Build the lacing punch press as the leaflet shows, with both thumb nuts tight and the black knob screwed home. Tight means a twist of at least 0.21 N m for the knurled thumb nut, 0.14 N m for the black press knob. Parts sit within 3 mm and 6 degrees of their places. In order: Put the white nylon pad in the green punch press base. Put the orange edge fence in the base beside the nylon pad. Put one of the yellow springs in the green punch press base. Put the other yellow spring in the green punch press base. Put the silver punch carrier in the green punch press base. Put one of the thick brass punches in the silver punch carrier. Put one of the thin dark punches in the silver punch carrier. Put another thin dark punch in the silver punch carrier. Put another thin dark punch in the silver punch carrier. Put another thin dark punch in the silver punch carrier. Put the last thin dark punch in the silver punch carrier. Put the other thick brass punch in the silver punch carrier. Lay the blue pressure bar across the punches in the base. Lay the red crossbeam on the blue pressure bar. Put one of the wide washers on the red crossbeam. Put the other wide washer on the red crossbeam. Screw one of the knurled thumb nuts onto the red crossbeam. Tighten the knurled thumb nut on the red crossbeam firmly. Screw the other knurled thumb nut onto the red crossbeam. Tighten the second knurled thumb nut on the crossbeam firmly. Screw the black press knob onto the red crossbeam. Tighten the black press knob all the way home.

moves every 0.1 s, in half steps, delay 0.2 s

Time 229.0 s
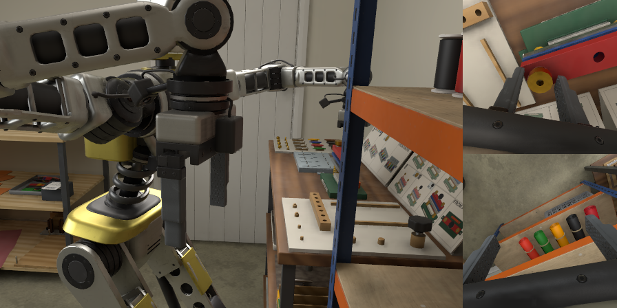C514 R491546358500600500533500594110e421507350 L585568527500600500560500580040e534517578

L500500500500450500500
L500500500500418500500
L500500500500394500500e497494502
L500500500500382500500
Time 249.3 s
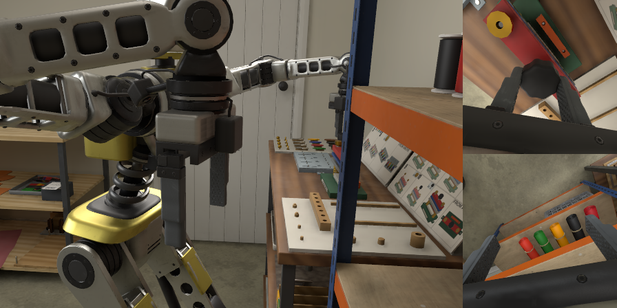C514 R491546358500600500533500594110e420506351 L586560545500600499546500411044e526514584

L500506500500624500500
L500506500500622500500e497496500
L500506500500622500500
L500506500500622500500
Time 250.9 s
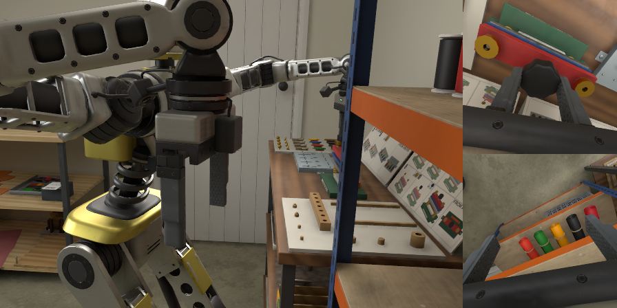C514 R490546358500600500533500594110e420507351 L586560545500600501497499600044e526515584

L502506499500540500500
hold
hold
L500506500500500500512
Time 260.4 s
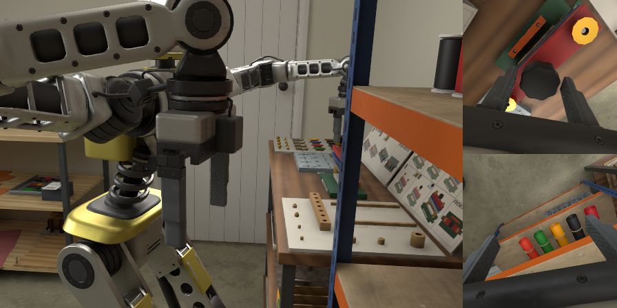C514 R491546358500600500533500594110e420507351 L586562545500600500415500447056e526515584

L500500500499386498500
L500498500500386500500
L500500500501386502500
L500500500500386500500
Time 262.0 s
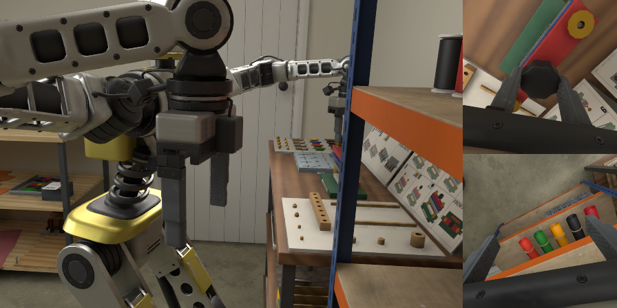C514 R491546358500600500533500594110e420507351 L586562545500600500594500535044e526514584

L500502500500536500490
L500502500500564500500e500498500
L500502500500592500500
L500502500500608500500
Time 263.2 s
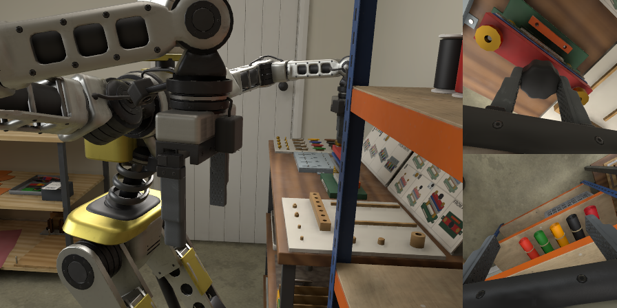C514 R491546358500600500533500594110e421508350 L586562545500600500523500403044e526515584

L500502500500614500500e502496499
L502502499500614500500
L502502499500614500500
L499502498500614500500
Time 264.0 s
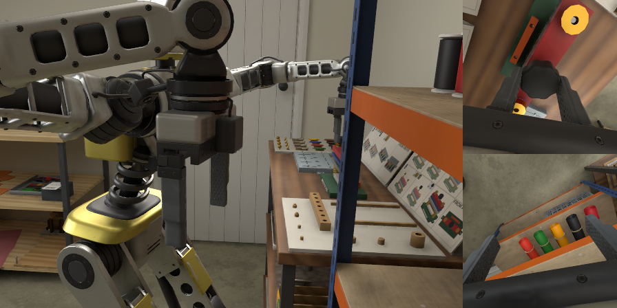C514 R491546358500600500533500594110e421507350 L586562545500600500401500489044e526515584

L499500498500614500500
L499500498500614500500
L499500498500614500500e497494500
Re498498501 L499500498500614500500
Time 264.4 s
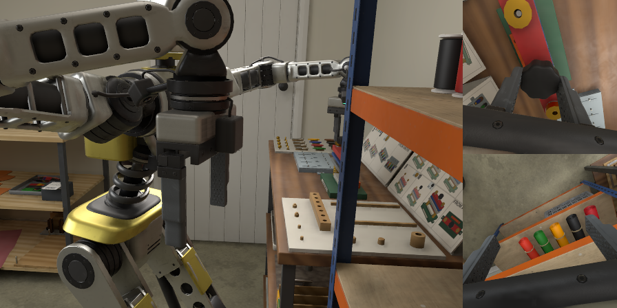C514 R491546358500600500533500594110e420507350 L586562545500600500426500567044e526515584

L499500498500614500500
L499500498500602500500
L499500498500580500500
L499500498500552500500
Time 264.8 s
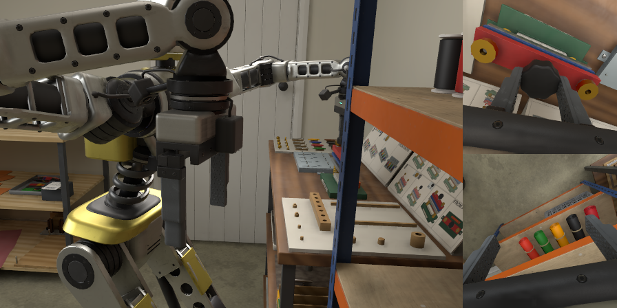C514 R491546358500600500533500594110e420507351 L586563545500600500501500600044e526514584

hold
L500500500500506500500
hold
hold
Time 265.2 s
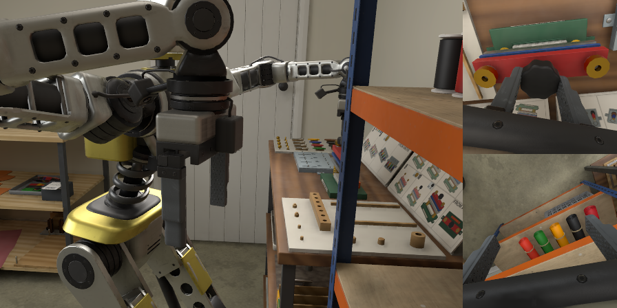C514 R491546358500600500533500594110e420507351 L586563545500600500540500592044e526515584

L499500498500498500512
hold
hold
hold
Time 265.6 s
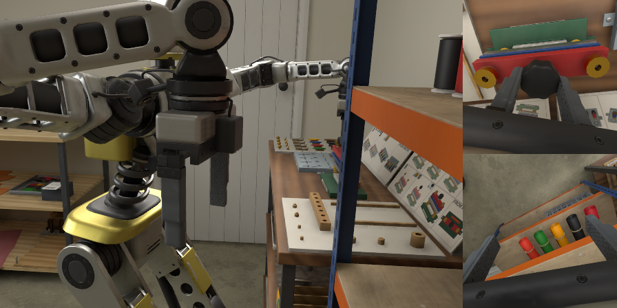C514 R491546358500600500533500594110e420507351 L586563545500600500541500591048e526515584

L501500502500488500500
L501500502500466500500
L500500500500436500500
L500500500500408500500
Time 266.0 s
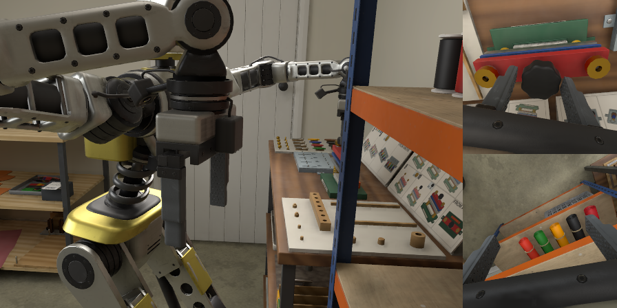C514 R491546358500600500533500594110e420507351 L586563545500600500540500592056e526515584

L498500501500392500500
L498500501500386500500
L500500500499386498500
L500500500499386498500e500496500
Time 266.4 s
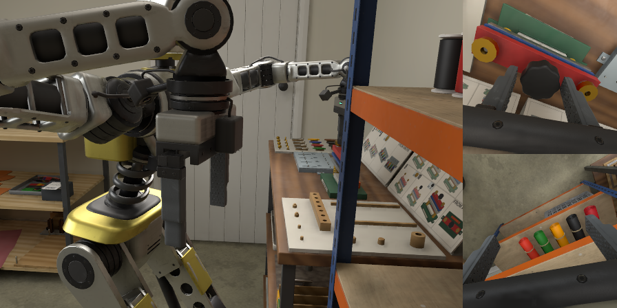C514 R491546358500600500533500594110e420507351 L586563545500600500487500599056e526515584

L500500500500386500500
L500500500498386501500
L500502500498386501500
L500500500500386500500
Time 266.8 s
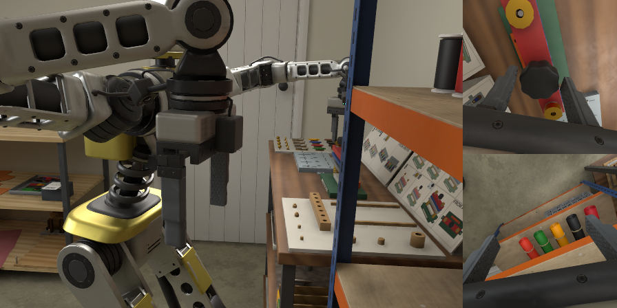C514 R491546358500600500533500594110e420506351 L586563545500600500412500547056e526515584

L500500500500386500500e497492500
L500500500500386500500
L500498500500386500500
L500500500500386500500
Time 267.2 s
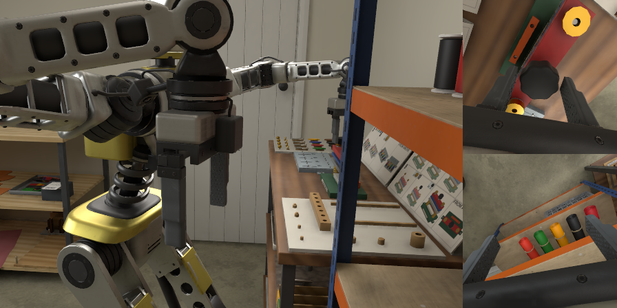C514 R491546358500600500533500594110e420507351 L586563545500600500406500465056e526515584

L500500500500386500500
L500500500500386500500
L500500500500386500500
L500500500500386500500e502496499
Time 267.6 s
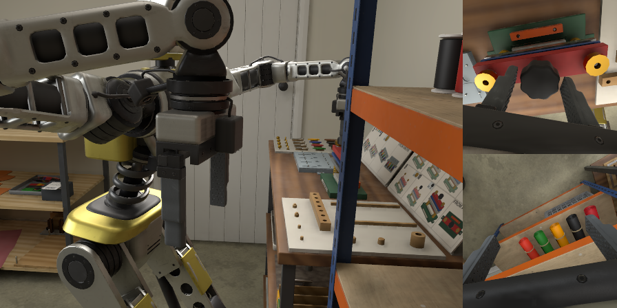C514 R491546358500600500533500594110e420507351 L586563545500600500464500407056e526515584

L500500500500386500500
L500500500500386500500
L500502500500386500500
L500500500500386500500
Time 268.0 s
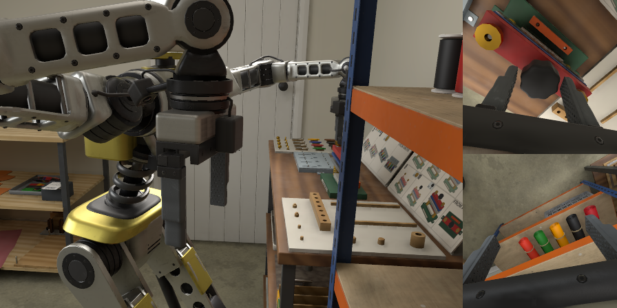C514 R491546358500600500533500594110e420506351 L586563545500600500546500411056e526515584

L500500500500386500500e497492500
L500500500500386500500
L500498500500398500500
L500500500498420501500
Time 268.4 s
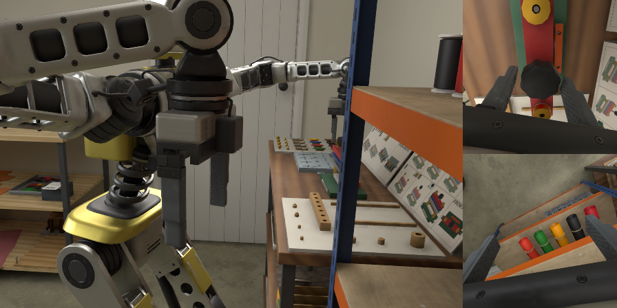C514 R491546358500600500533500594110e420507351 L586563545500600500597500475056e526514584

L500500500500450500460
L500500500500478500460
L500500500500496500460
L499500498500500500490
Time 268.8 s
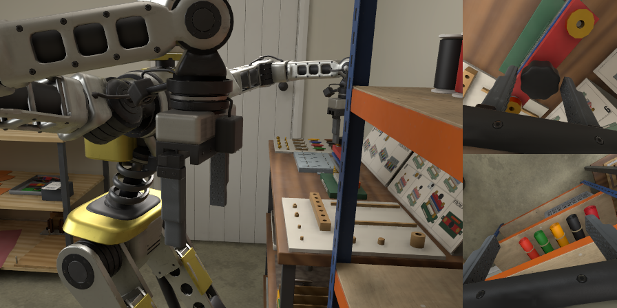C514 R491546358500600500533500594110e421507350 L586563545500600500594500534045e526514584

L499500498500514500490
L499500498500536500490
L500500500500564500500
L500500500500592500500
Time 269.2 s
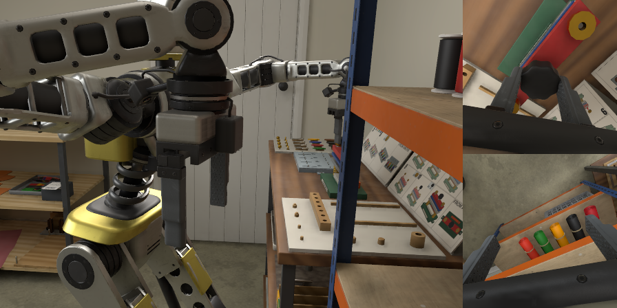C514 R491546358500600500533500594110e421507350 L586563545500600500594500533044e526514584

L499500498500608500500
L499500498500614500500e502498499
L499500498500614500500
L499500498500614500500
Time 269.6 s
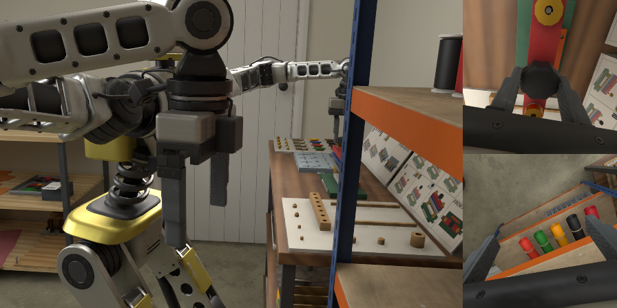C514 R491546358500600500533500594110e421507350 L586563545500600500596500473044e526515584

L499500498500614500500
L499500498500614500500e502498499
L500500500500614500500
L500500500500616500500
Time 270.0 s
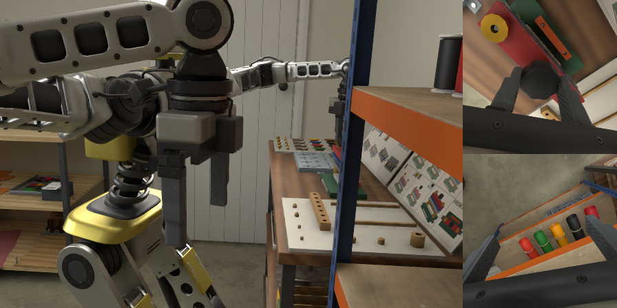C514 R491546358500600500533500594110e420507351 L586563545500600500543500410044e526515584

L499500498500614500500
L499500498500614500500e502498499
L500500500500614500500
L500500500500614500500
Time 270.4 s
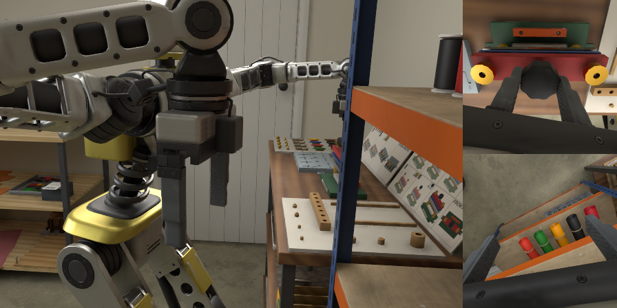C514 R491546358500600500533500594110e420507351 L586563545500600500461500408044e526515584

L500500500500614500500
L500500500500614500500e497494500
L500500500500614500500
L500500500500614500500
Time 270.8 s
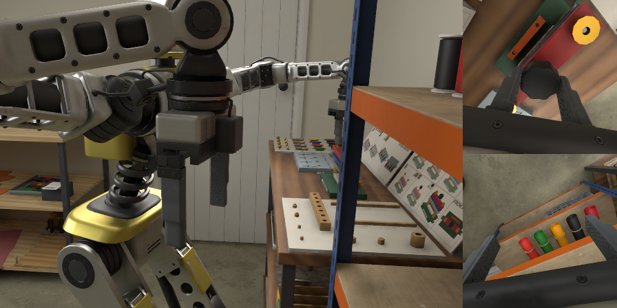C514 R491546358500600500533500594110e420506351 L586563545500600500405500468044e526516584

L500500500500614500500
L500500500500614500500
L500500500500616500500
L500500500499616498500
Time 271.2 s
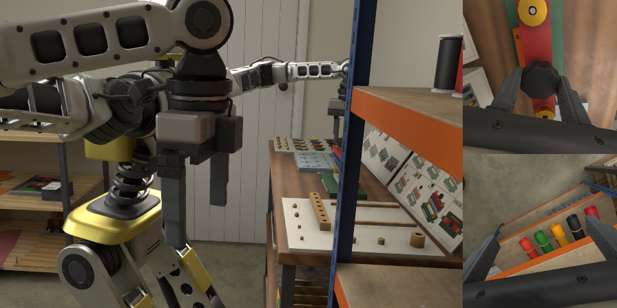C514 R491546358500600500533500594110e421507350 L586564545500600500413500549044e526515584

L500500500499614498500e500498500
L500500500500614500500
L500500500500602500500
L500500500500578500500
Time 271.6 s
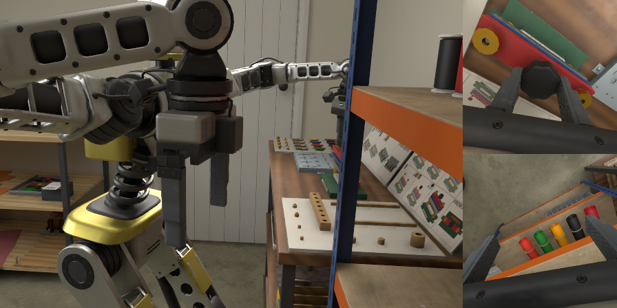C514 R491546358500600500533500594110e421507350 L586564545500600500480500598044e526516584

L500500500500550500500
L500500500500522500500
hold
hold
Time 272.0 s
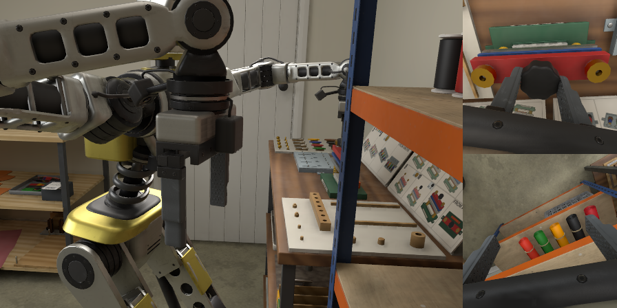C514 R491546358500600500533500594110e420507350 L586564545500600500535500594044e526516584

L500498500500500500512
hold
hold
hold
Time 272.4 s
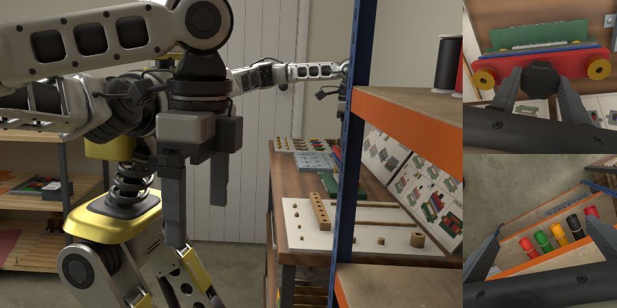C514 R491546358500600500533500594110e420507350 L586564545500600500540500592056e526516584

L500502500500496500500
L500502500500476500500
L500500500500450500500
L500500500500420500500e498496501
L500500500500396500500
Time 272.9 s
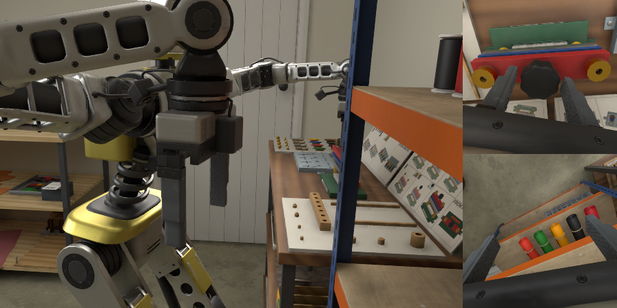C514 R491546358500600500533500594110e420507350 L586564545500600500533500594056e526516584

L500500500499384498500
L500500500500382500500
L500500500500382500500e499492498
L499500498500382500500
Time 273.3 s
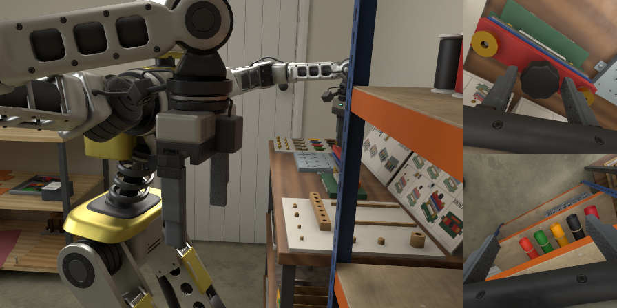C514 R491547358500600500533500594110e420506351 L586564545500600500464500593056e526516584

L500498500499382498500
L500500500500382500500
L500500500500382500500
L500500500500382500500
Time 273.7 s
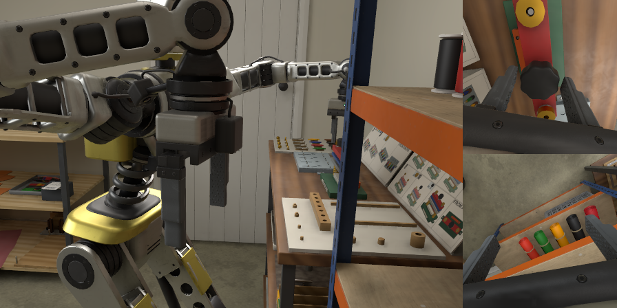C514 R491546358500600500533500594110e421507350 L586564545500600500405500532056e526515584

L500500500499382498500
L500500500500382500500e498496501
L500500500500384500500
L500500500500384500500
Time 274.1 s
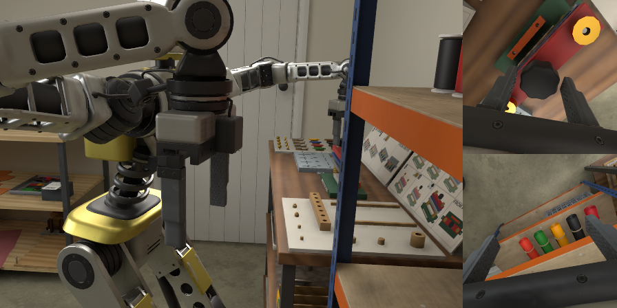C514 R491546358500600500533500594110e421507350 L586564545500600500414500448056e526516584

L500502500500382500500
L500500500500386500500
L500500500500406500500e497492500
L500500500500432500460
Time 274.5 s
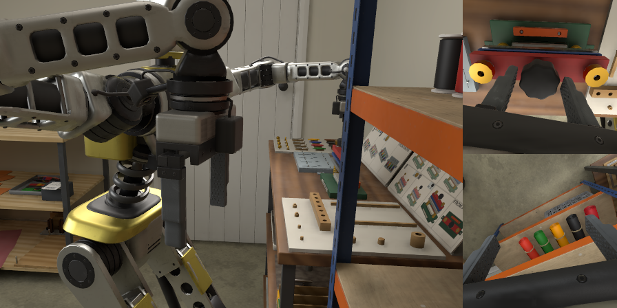C514 R491547358500600500533500594110e420507350 L586564545500600500473500404056e526515584

L502498499499464498460
L500500500500488500460
L500500500500498500490
L500500500500504500490
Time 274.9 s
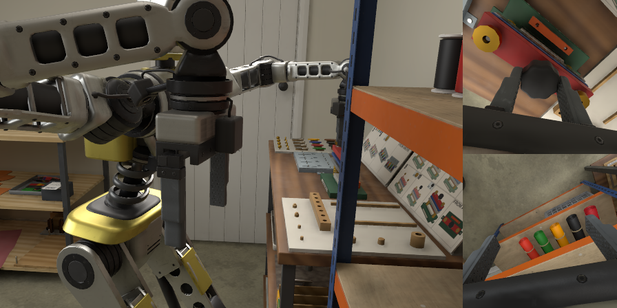C514 R491546358500600500533500594110e421507350 L586564545500600500536500407044e526514584

L500500500500522500490
L500500500500546500500
L500500500500574500500
L500502500500594500500
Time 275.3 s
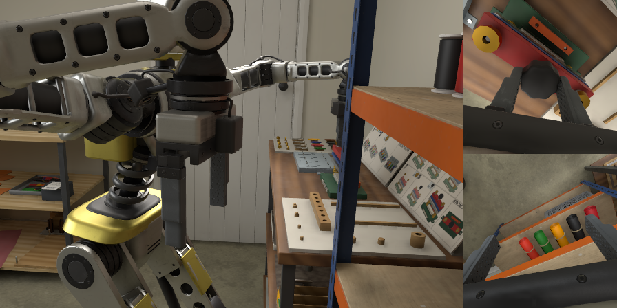C514 R491546358500600500533500594110e421507350 L586564545500600500530500405044e526514584

L500502500500604500500
L500502500500606500500
L500502500500606500500
L500502500500608500500e502498499
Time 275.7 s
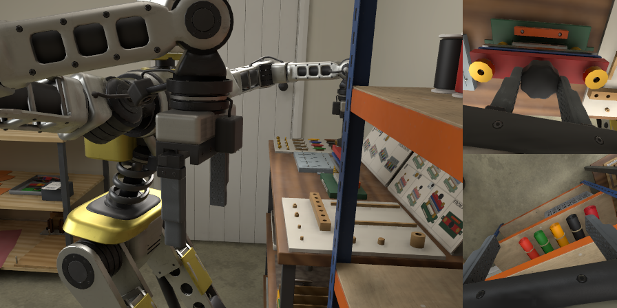C514 R491546358500600500533500594110e421507350 L586564545500600500467500406044e526515584

L500502500500608500500
L500502500500606500500
L500500500500606500500
L500500500500606500500
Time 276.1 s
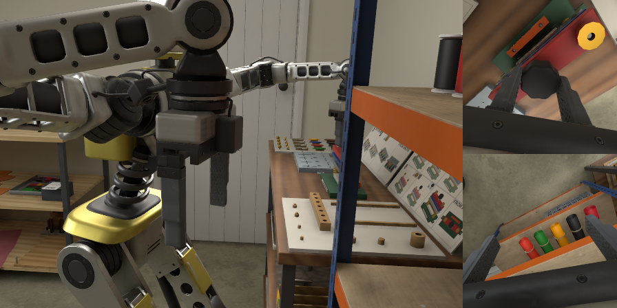C514 R491546358500600500533500594110e421507350 L586564545500600500410500457044e526515585

L499500498500606500500e499492498
Re498498501 L499500498500608500500
L500500500500608500500
L500500500500604500500
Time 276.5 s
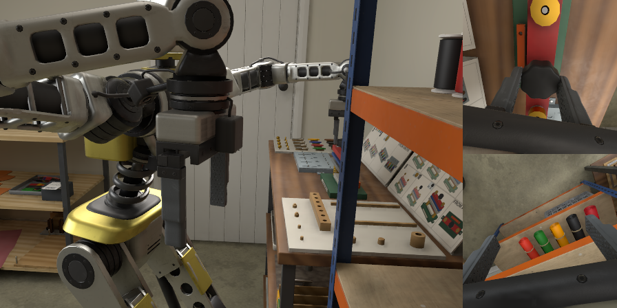C514 R491546358500600500533500594110e421507350 L586564545500600500406500533044e526515584

L499500498500584500500
L499500498500562500500
L500500500500538500500
hold
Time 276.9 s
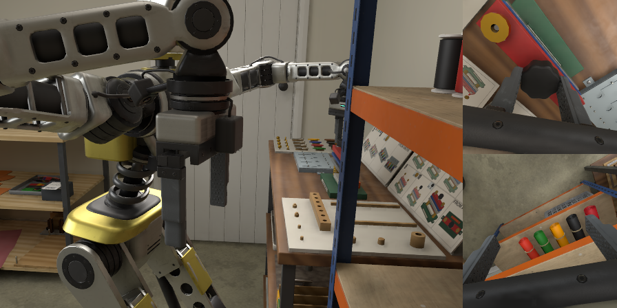C514 R491546358500600500533500594110e420507351 L586564545500600500446500584044e526515584

hold
hold
L500502500500504500514
hold
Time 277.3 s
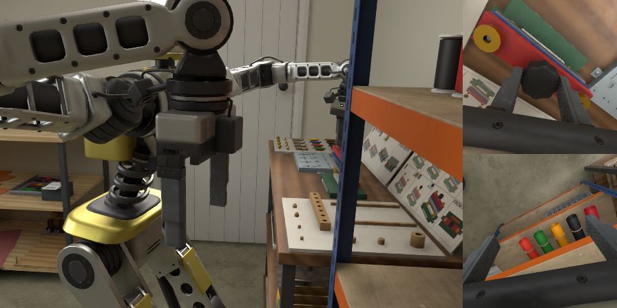C514 R491546358500600500533500594110e420507351 L586564545500600500464500593044e526515584

hold
L500500500
L500490500
L500470500
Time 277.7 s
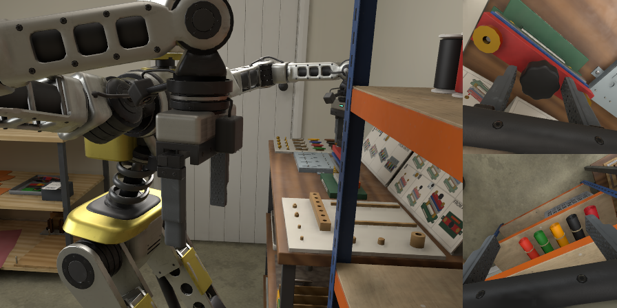C514 R491546358500600500533500594110e420507351 L586564545500600500465500594058e526515584

L481458494500504500503
L445458485500512500500
L416462481500518500503
L402466476500520500500
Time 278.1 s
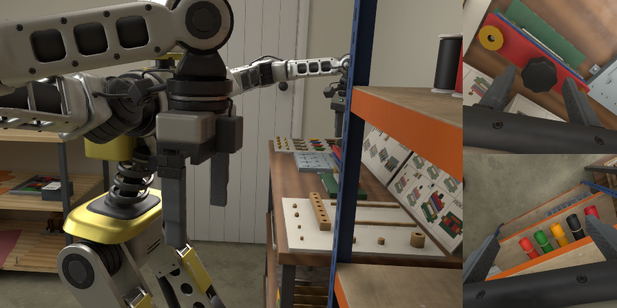C514 R491546358500600500533500594110e420507351 L585559545500600500467500594061e525514585

L397472475500520500503
L394474474500520500500
L397472475501518502500
L402474476500518503500
